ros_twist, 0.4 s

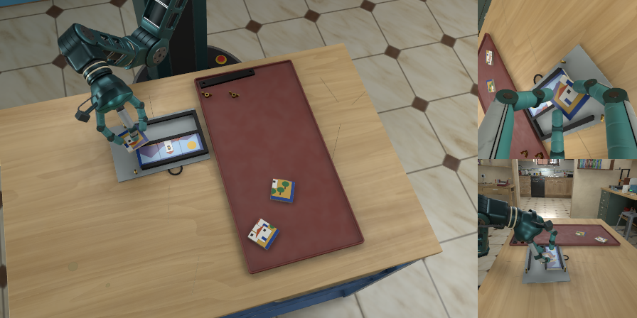R 376 -392 85, 56 2 -83, -83 1 -56, 41, tips 0 -16 146, 31 18 153, -31 18 153. Base. Camera 907 -517 1028, -32 29 -90, 58 81 5

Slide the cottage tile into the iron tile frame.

twist: {linear: {x: -0.089, y: -0.060, z: -0.043}, angular: {x: -0.07, y: -0.03, z: -0.69}}
gripper: {position: 0.026}
thumb: {thumb_x: 0.000, thumb_y: 0.000, thumb_z: 0.000}
index: {index_x: 0.000, index_y: 0.000, index_z: 0.000}
middle: {middle_x: 0.000, middle_y: 0.000, middle_z: 0.000}
cmd_vel: {linear: {x: 0.000, y: 0.000}, angular: {z: 0.000}}
